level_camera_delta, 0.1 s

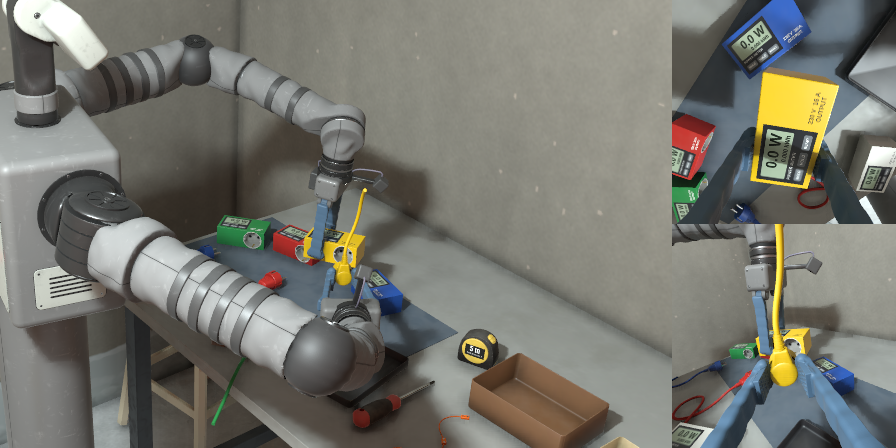R 74 921 1576, -7 6 100, 100 0 7, 27. L 34 952 1767, -10 99 1, -31 -2 -95, 59. Camera 1089, 3 46 89, 100 -6 0

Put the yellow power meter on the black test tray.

R499500504500500500473 L485480439498470501490
